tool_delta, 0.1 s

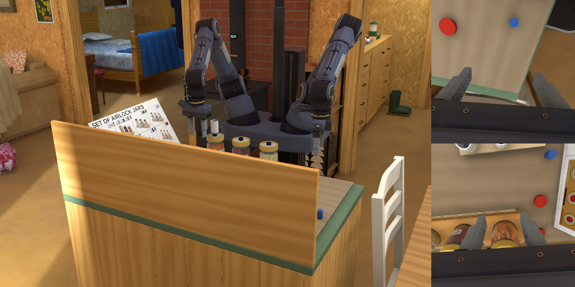R -91 590 1706, 0 100 1, -85 0 52, 50. L 368 622 1582, 0 100 0, 37 0 93, 92. Base. Camera 783, -1 35 94, 100 3 0

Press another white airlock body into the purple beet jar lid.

R549503525500501500500 L500500500500500500500 B500500500
